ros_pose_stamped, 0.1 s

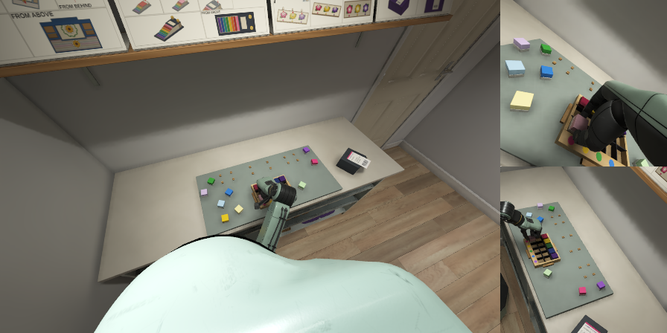R 416 -273 69, 0 0 -100, 99 -17 0, 15, tips 19 31 148, 21 77 150, 8 54 76, -13 51 67. Base. Camera 96 -35 826, 54 -28 -79, -46 -89 0
pose: {position: {x: 0.4158, y: -0.2726, z: 0.0687}, orientation: {x: 0.764, y: 0.645, z: 0.001, w: 0.001}}
gripper: {position: 0.0151}
thumb: {thumb_x: 0.0194, thumb_y: 0.0313, thumb_z: 0.1483}
index: {index_x: 0.0209, index_y: 0.0771, index_z: 0.1500}
middle: {middle_x: 0.0085, middle_y: 0.0539, middle_z: 0.0762}
ring: {ring_x: -0.0134, ring_y: 0.0513, ring_z: 0.0672}
base: {forward: 0.0000, left: 0.0000, turn_left: 0.000}

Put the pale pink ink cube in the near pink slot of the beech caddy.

pose: {position: {x: 0.4158, y: -0.2726, z: 0.0635}, orientation: {x: 0.764, y: 0.645, z: 0.001, w: 0.001}}
gripper: {position: 0.0001}
thumb: {thumb_x: 0.0210, thumb_y: 0.0414, thumb_z: 0.1459}
index: {index_x: 0.0222, index_y: 0.0670, index_z: 0.1473}
middle: {middle_x: 0.0085, middle_y: 0.0539, middle_z: 0.0761}
ring: {ring_x: -0.0133, ring_y: 0.0505, ring_z: 0.0677}
base: {forward: -0.0001, left: 0.0000, turn_left: 0.000}
